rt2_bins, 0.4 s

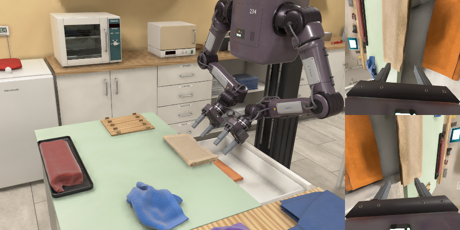R 273 -97 837, 76 0 -65, 65 0 76, 65. L 274 88 837, 76 0 -66, -66 0 -76, 65. Base. Camera 1031 1100 1482, -43 -82 -38, -89 45 2

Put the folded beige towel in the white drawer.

0 128 128 118 128 79 128 103 128 128 118 129 77 128 105 128 128 128
